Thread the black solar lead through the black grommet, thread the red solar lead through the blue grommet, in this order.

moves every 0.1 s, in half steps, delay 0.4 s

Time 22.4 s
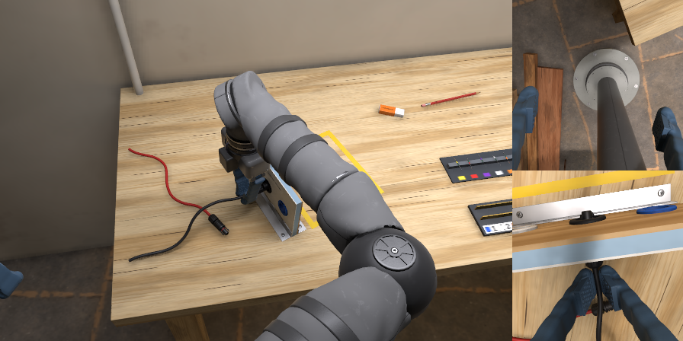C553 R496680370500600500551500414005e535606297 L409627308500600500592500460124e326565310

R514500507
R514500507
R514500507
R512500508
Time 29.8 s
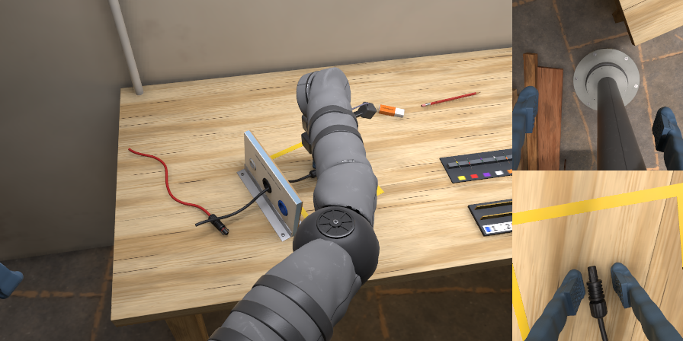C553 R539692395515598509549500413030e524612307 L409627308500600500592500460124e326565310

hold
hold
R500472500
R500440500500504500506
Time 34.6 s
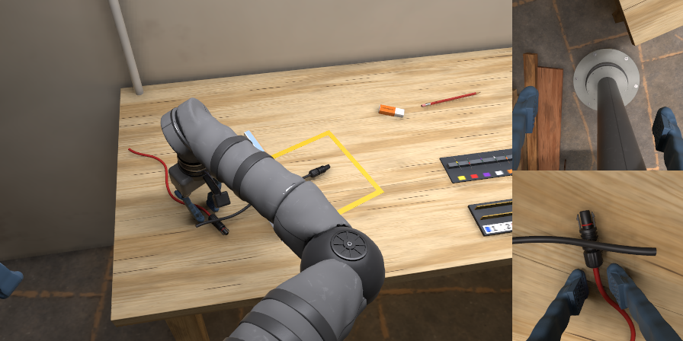C553 R474693368500600500425500434013e526618304 L409627308500600500592500460124e326565310

R477496488
R454492474
R431488460
R421486453
R418482446500498500500
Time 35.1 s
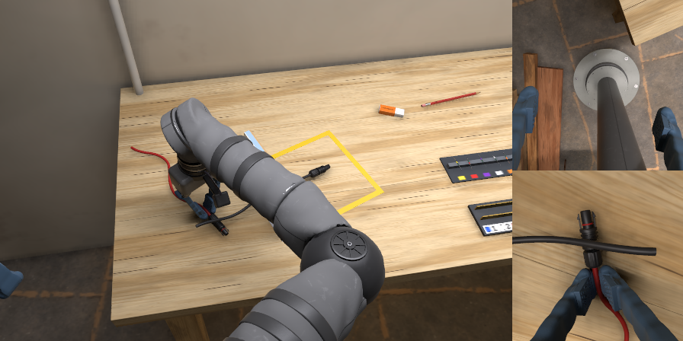C553 R474693368500600500425500434005e526618304 L409627308500600500592500460124e326565310

R425480436498494501500
R463472418498486501500
R508468403498474501500
R554464403498454501500
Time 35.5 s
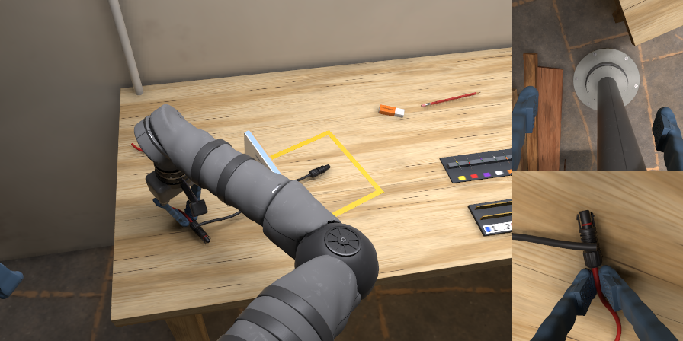C553 R463691362500600501425500434005e525619305 L409627308500600500592500460124e326565310

R579464416498434501500
R593472454498416501500
R596478489497402499500
R596486520497394499500
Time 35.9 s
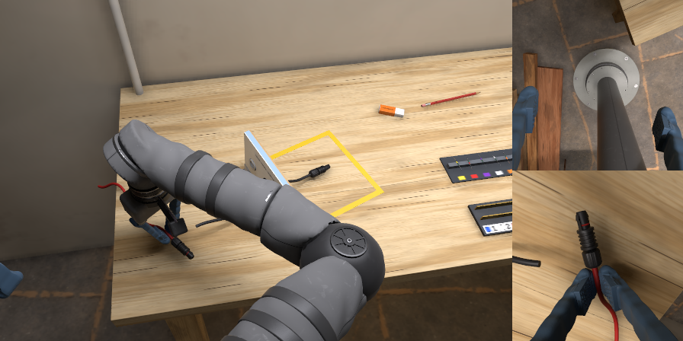C553 R458687349500600501432501427005e526617304 L409627308500600500592500460124e326565310

R596488535499392498500
R596492541500394500500
R594492542500400500500
R587494541500420500500
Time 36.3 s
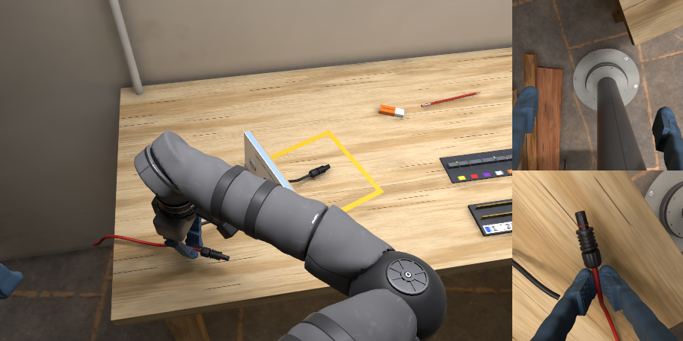C553 R472682342500600500473500404005e538611293 L409627308500600500592500460124e326565310

R572496537502442499500
R548498525501466497500
R525500513
hold
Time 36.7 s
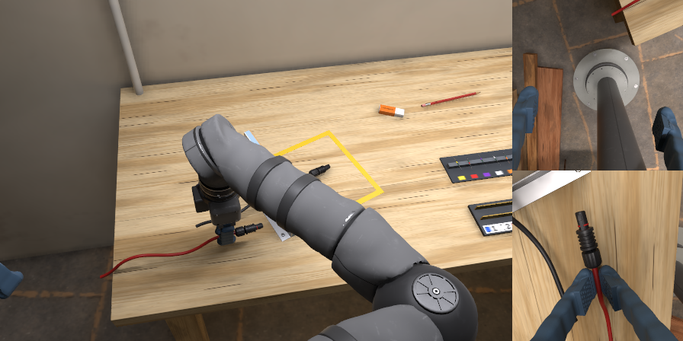C553 R488681348499600500531500405005e543607287 L409627308500600500592500460124e326565310

R503500501
hold
hold
hold
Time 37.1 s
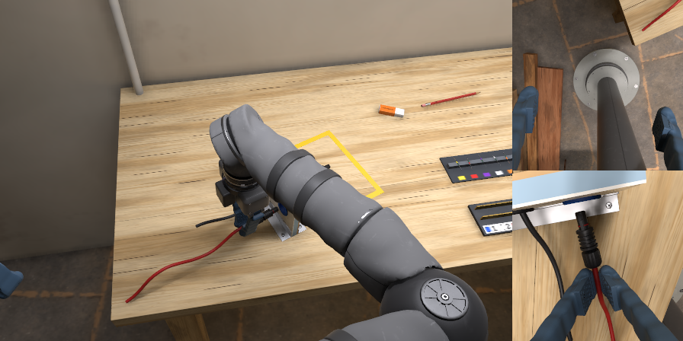C553 R495680352500600500549500413005e544605285 L409627308500600500592500460124e326565310

hold
hold
R503500501501502497500
R508500503502504495500
R513500505504506494500
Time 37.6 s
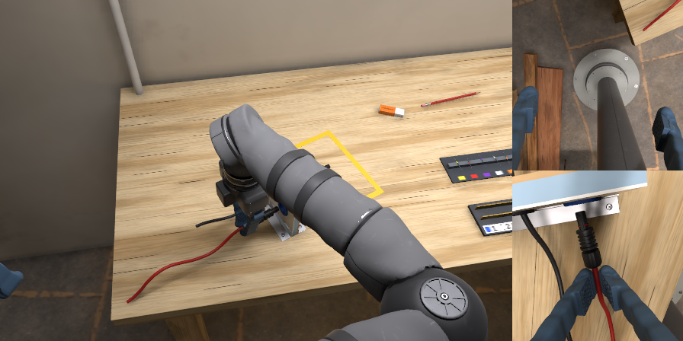C553 R496680352501600500549500413005e544605285 L409627308500600500592500460124e326565310

R514500507
R514500507
R514500507
R514500507
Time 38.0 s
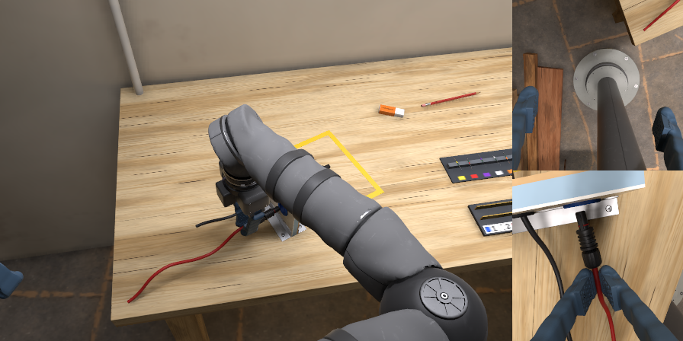C553 R496680352502600501548500412005e544605285 L409627308500600500592500460124e326565310

R513500505
R511500506
R512500508
R512500508
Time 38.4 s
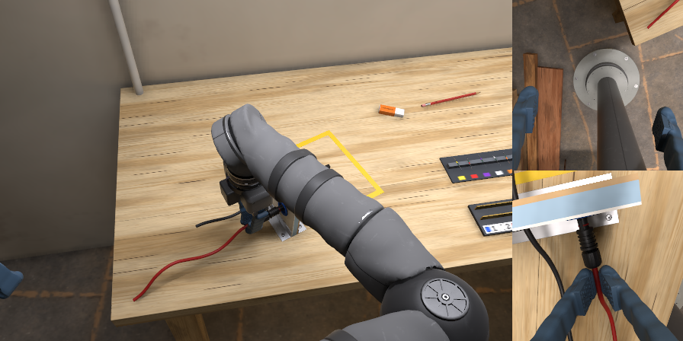C553 R499680354503600502546500411005e544605285 L409627308500600500592500460124e326565310

R514500507
R514500507
R514500507
R512500508
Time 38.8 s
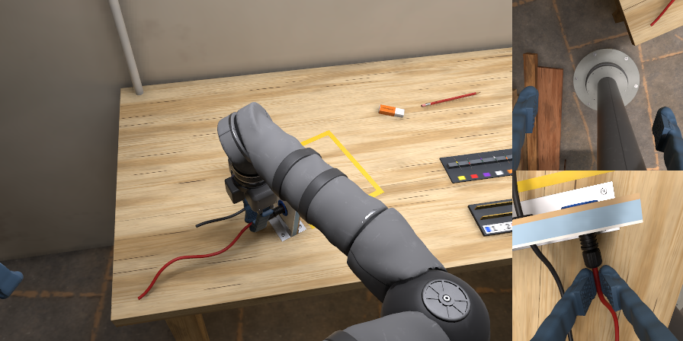C553 R501680355503600502546500411005e544605284 L409627308500600500592500460124e326565310

R512500508
R512500508
R512500508
R513500505
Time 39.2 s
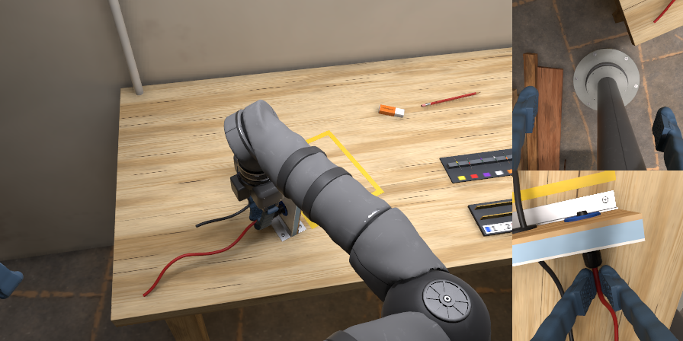C553 R503680356503600502547500411005e544605284 L409627308500600500592500460124e326565310

R514500507
R514500507
R512500508
R512500508
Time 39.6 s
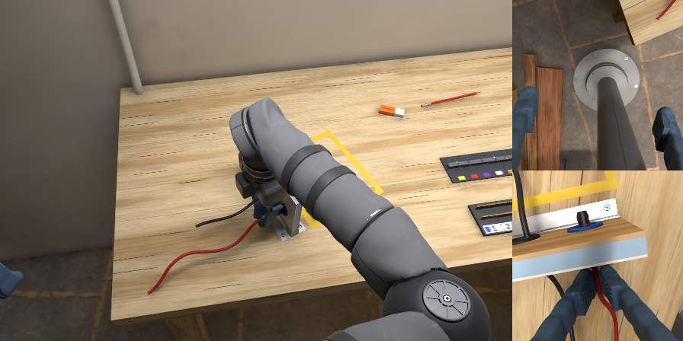C553 R505680357503600502547500411005e544605284 L409627308500600500592500460124e326565310

R512500508
R514500507
R511500506
R509500505
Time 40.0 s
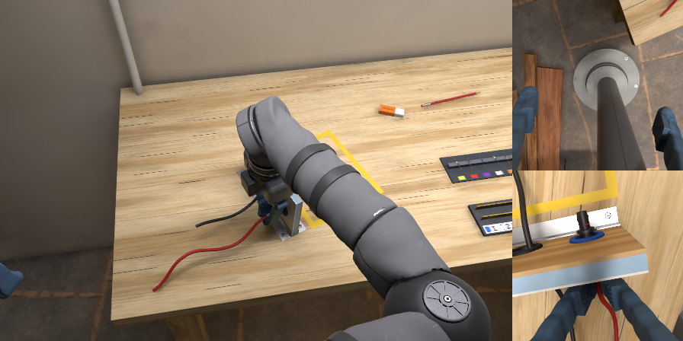C553 R507681358503600502547500411005e544605284 L409627308500600500592500460124e326565310

R505500502500500500527
hold
hold
hold
